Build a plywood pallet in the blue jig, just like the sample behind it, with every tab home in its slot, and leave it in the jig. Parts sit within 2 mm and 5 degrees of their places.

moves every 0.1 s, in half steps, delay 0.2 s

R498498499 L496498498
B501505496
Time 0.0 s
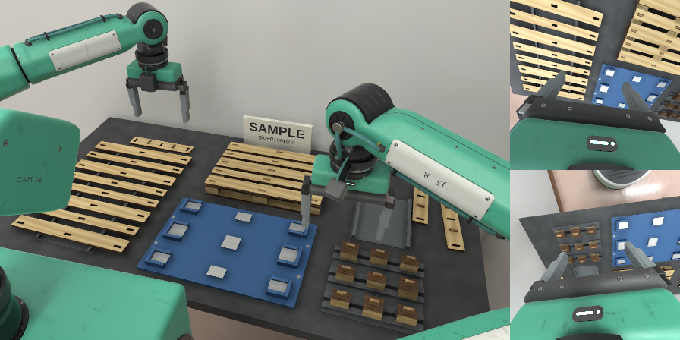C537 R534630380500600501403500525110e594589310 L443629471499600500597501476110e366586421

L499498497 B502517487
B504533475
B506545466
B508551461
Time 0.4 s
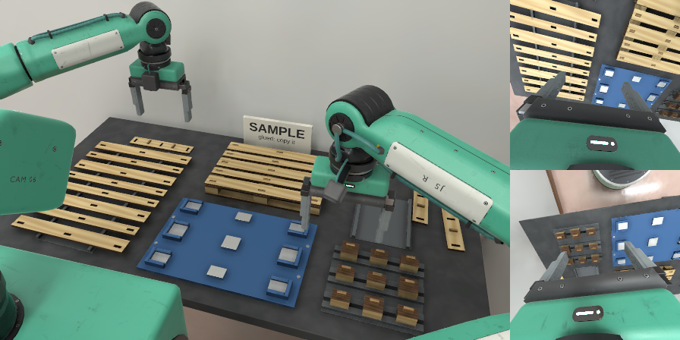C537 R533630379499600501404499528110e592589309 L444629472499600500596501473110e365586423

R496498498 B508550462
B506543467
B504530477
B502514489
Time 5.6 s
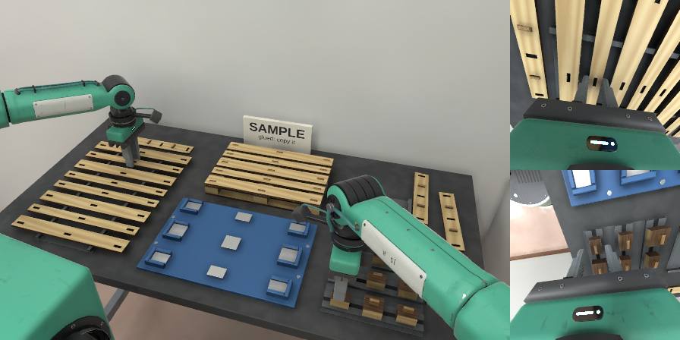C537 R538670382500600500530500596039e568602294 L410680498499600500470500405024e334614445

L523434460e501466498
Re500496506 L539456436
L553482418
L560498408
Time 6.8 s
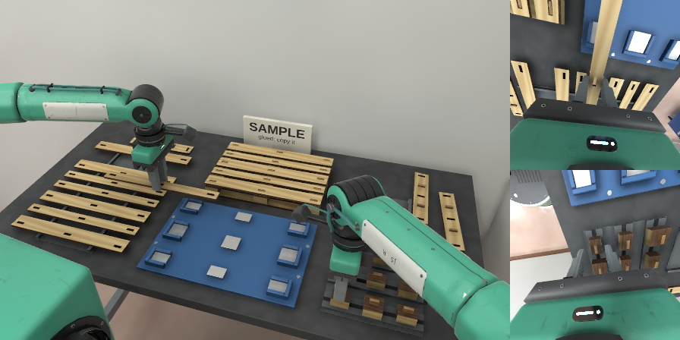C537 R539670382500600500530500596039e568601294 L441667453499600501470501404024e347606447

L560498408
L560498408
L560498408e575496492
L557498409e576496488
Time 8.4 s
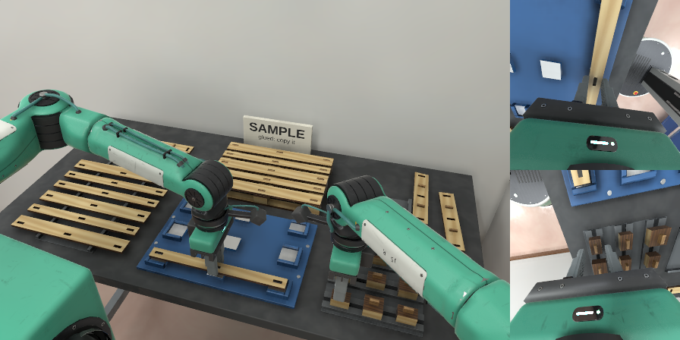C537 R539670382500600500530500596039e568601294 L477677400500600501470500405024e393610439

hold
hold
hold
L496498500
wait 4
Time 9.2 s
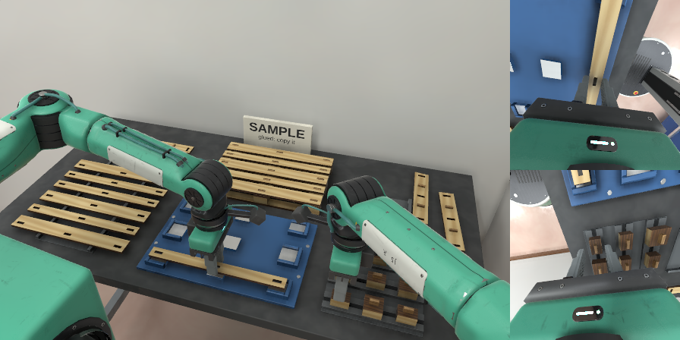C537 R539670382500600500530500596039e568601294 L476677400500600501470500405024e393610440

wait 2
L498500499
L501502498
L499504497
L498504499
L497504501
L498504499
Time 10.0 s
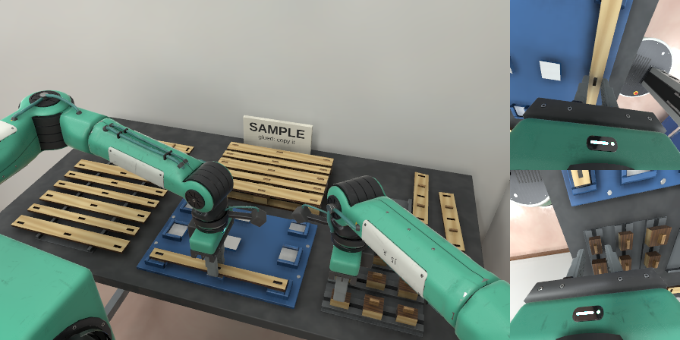C537 R539670382500600500530500596039e568601294 L477678400500600501470500405024e394610439

L498506499
L498508499
L496506498
hold
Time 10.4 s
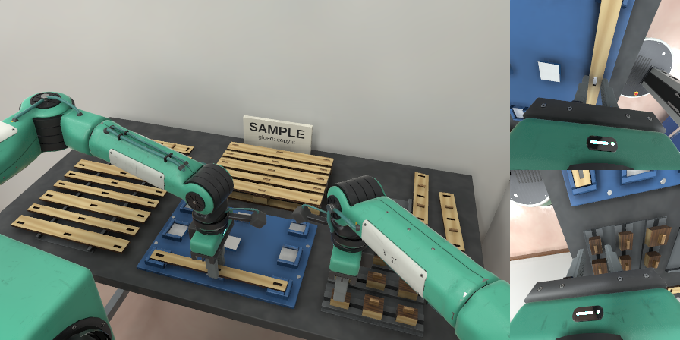C537 R539670382500600500530500596039e568601294 L477679400500600501470500405024e394611439

hold
L496502498498500499510
hold
L498502499
hold
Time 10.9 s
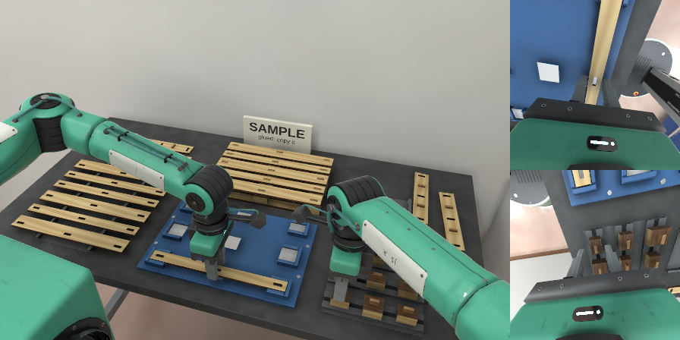C537 R539670382500600500530500596039e568601294 L477680400500600500470500405034e393612439

L496486498
L495464502
L485452520501500498511
L469456548
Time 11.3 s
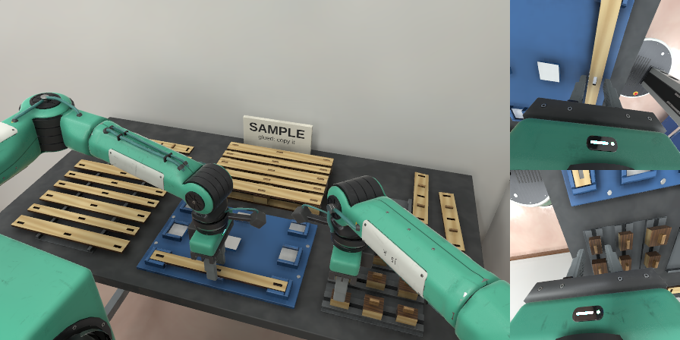C537 R539670382500600500530500596039e568601294 L476678400500600500470500405034e393612440

L455470572
L449486585
L445494590e432498517
L445498590e434494514
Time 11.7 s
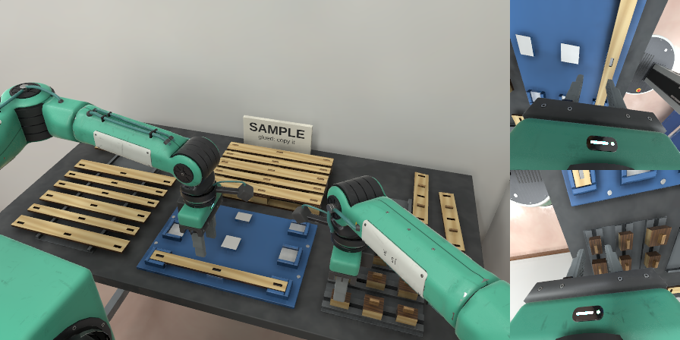C537 R538670382500600500530500596039e568601294 L470670412501600500470500405045e384607443

L445498590
L445498590
L445498590502500501500
L445498590
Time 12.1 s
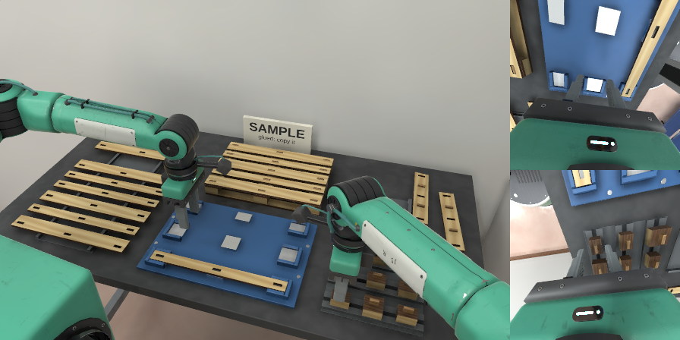C537 R539670381500600500530500596039e568601294 L458670432501600500470500405045e368607446

L445498590e452498502
L445498590
L445498590
L445498592
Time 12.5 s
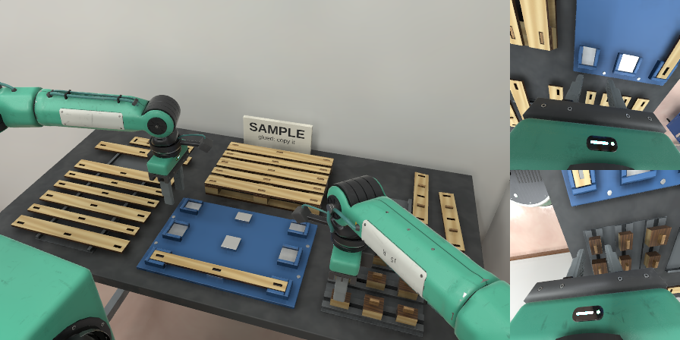C537 R539670382500600500530500596039e568601294 L447670452500600500470500405045e355607447

L445498592
L445498590e473502497
L446498588e479500498
Re500502504 L445498590e487500499
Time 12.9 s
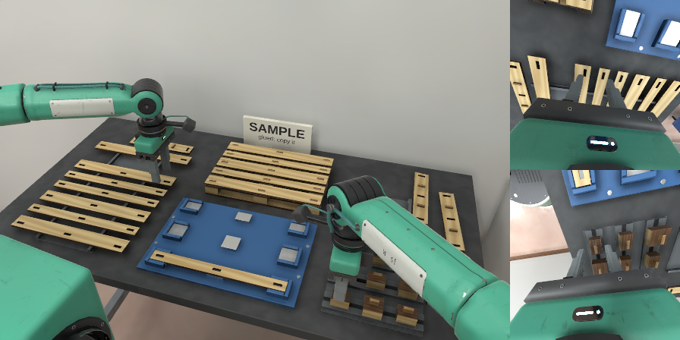C537 R539670382500600500530500596039e568601294 L436670472500600500470500405045e347608447

L445500590e497506501
L445500590e502506501
L446500588e506502500
L447504586
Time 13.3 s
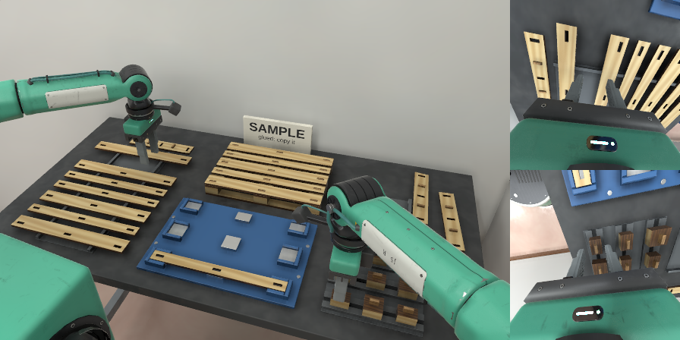C537 R539670382500600500530500596039e568601294 L424670492500600500470500405045e343609447

L459512567
L475528539
L490528518
L496514505
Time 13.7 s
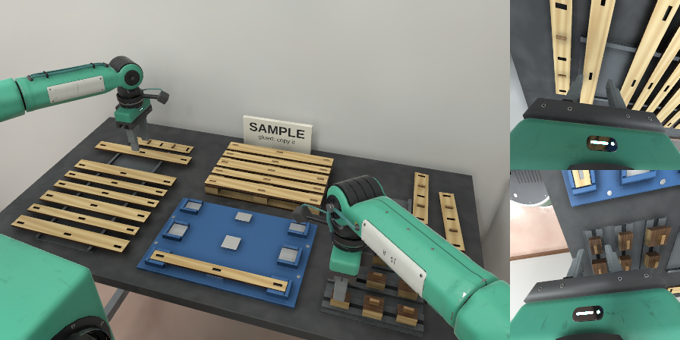C537 R538670382500600500530500596039e568601294 L414673509500600500470500405045e344610447

hold
hold
hold
hold
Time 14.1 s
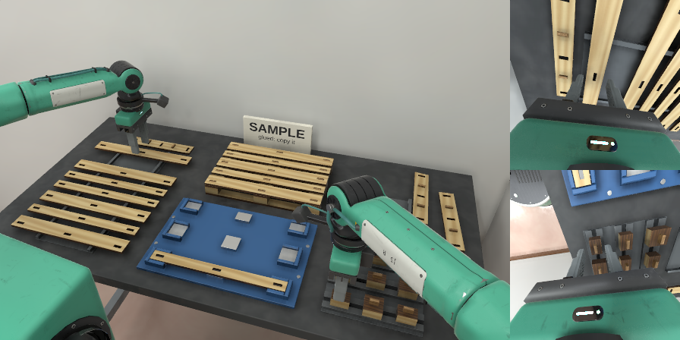C537 R538670382500600500530500596039e568601294 L414676510500600500470500405045e345612447

L500514500
L500528500
L499526497
L499512497
hold
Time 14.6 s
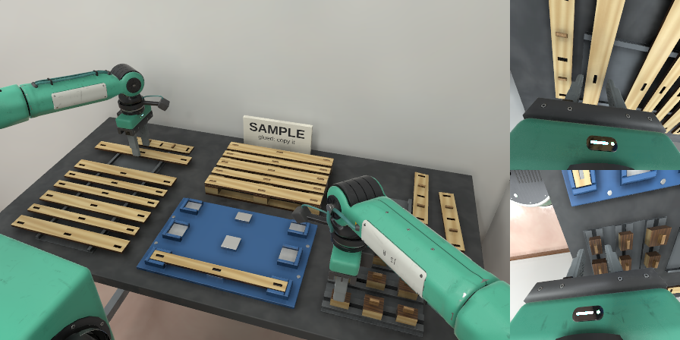C537 R538670382500600500530500596039e568601294 L414679510500600500470500405045e346614447

hold
L499498497500500500460
L498500499500500500460
L498500499500500500464
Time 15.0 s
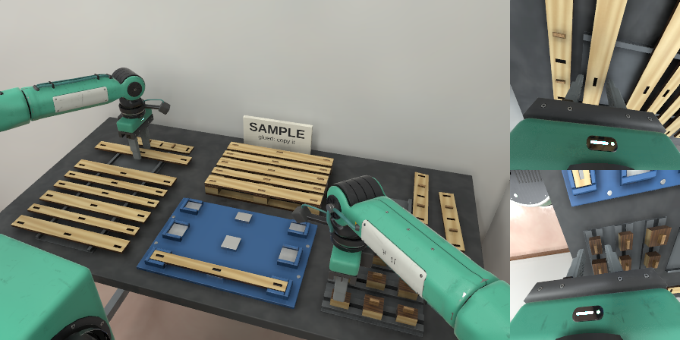C537 R538670382500600500530500596039e568601294 L414681510500600500470500405045e346615447

hold
L499496497
L497476497
L500452496e502474501
L509434484
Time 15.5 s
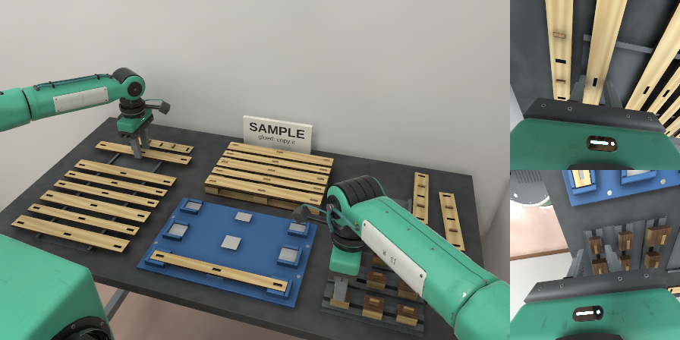C537 R538670382500600500530500596039e568601294 L414681510500600500470500405035e346615447

L522430468
L541454443
L557480424
L564496414e517492501
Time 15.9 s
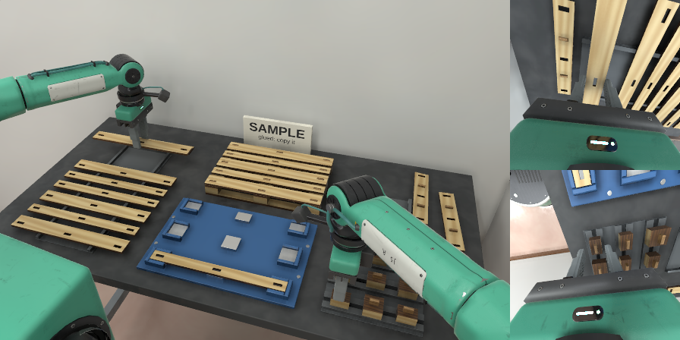C537 R538670382500600500530500596039e568601294 L417669507500600501470500405035e345608447

L565498412
L565498412
L567498413
L564498414
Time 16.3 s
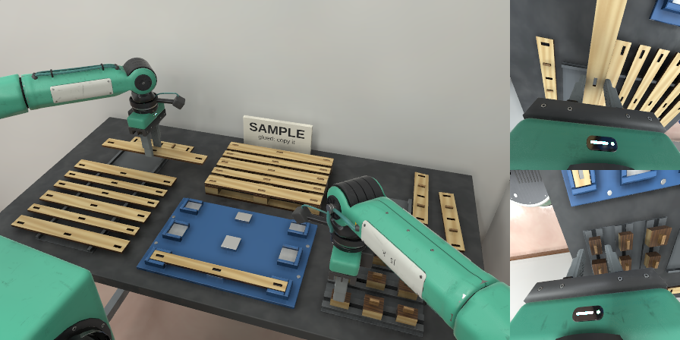C537 R539671382500600500530500596039e568602294 L430667489499600501470501404035e347606447

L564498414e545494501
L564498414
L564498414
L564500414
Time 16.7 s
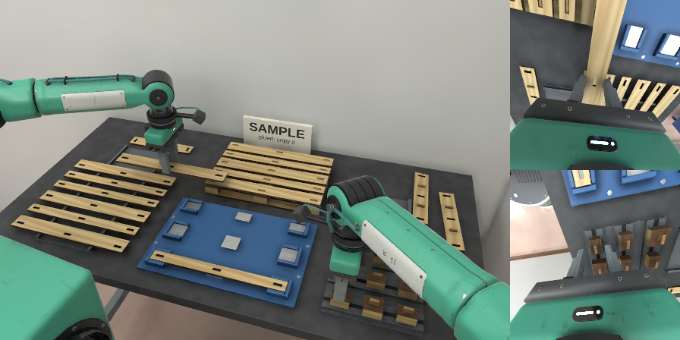C537 R539670382500600500530500596039e568601294 L444666471499600501470500404035e354606447

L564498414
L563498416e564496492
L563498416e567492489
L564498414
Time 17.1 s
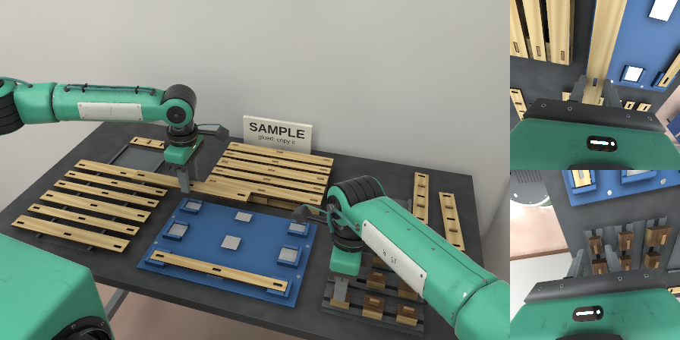C537 R539670382500600500530500596039e568601294 L459667452500600501470500404035e366606447

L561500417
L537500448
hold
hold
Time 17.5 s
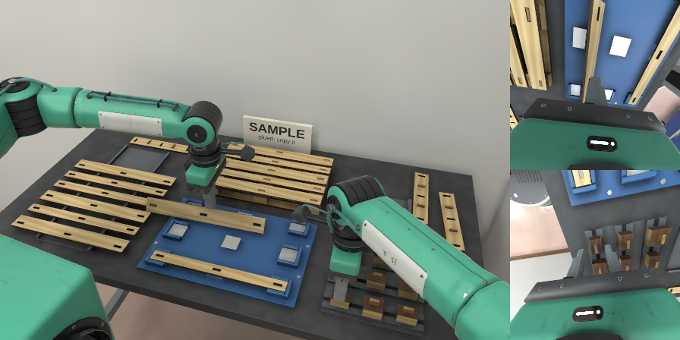C537 R539670381500600500530500596039e568601294 L473667434500600501470501405000e381605444

L487500510500496500540
L479502519500494500540
L471506529500492500537
L466506534498490499500
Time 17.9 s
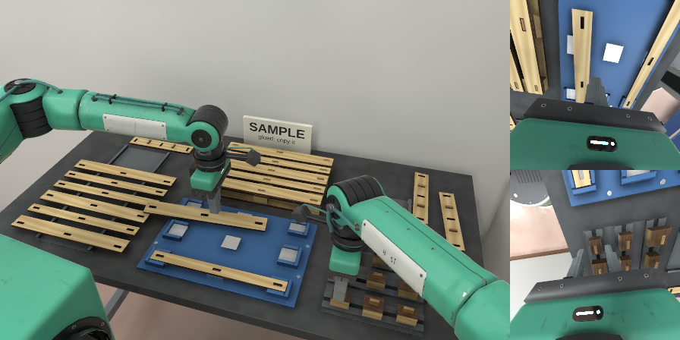C537 R538670382500600500530500596039e568601294 L474667432500600501471501404008e382605443

L467504532498490499500
L475502524500492500500
L486500512
hold
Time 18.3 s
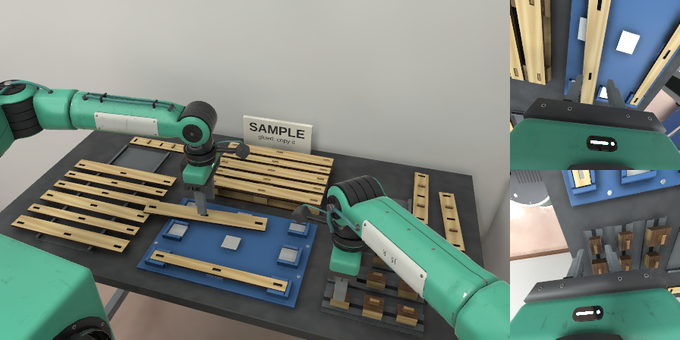C537 R538670382500600500530500596039e568601294 L468668439500600500478500402045e375607445

hold
hold
hold
L496504498507500499500
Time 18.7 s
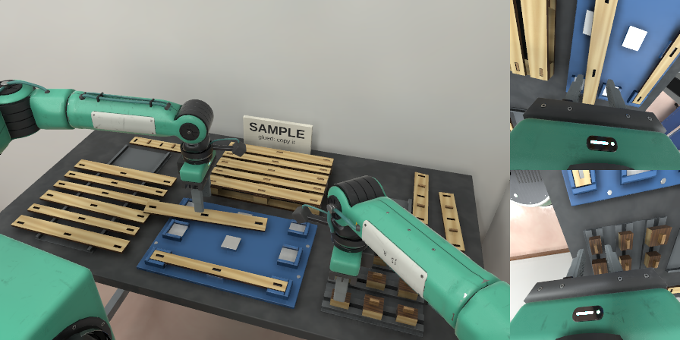C537 R539670381500600500530500596039e568601294 L466669441499600500480500402045e374607445

L496510498514500497500
L497516497520500498500
L496520498525498497500e510490498
L499518497522498498500
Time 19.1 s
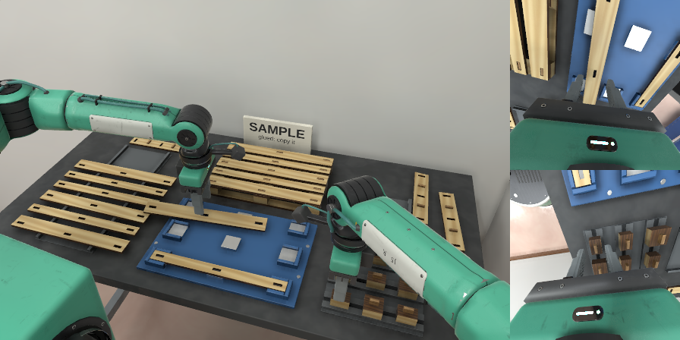C537 R539670382500600500530500596039e568601294 L466670441501600507480507402045e373607446

L497512497516500498500
hold
L497500501
hold
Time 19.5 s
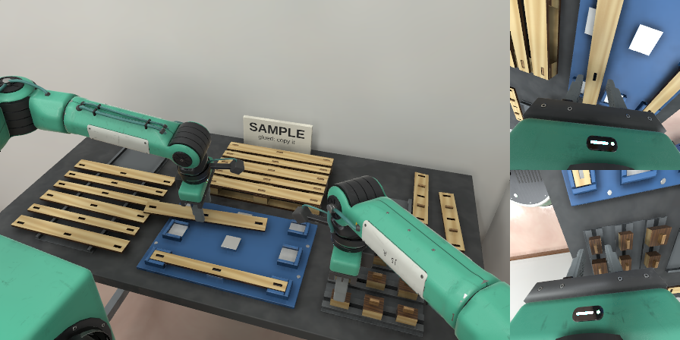C537 R539670382500600500530500596039e568601294 L466674440502598521480521404045e375605445

hold
hold
L497516501499500502500
L498530506497500501500
L500528504497500501500
